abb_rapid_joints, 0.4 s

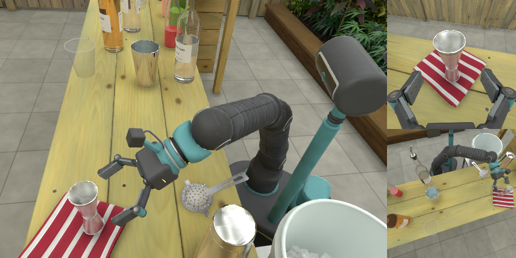R joints -80 24 45 -24 54 -154, 269 715 1040, 47 74 -48, 84 -54 0, 96. Torso joints 154. Camera 29 889 1499, 31 -65 -69, -85 -52 10
MoveAbsJ [-79.7,24.0,45.3,-24.5,53.7,-153.7], vmax, fine, tool0;
g_MoveTo 95.8;
Set_torso [154.4];

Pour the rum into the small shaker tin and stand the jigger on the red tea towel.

MoveAbsJ [-81.0,22.0,43.0,-24.4,58.4,-154.6], vmax, fine, tool0;
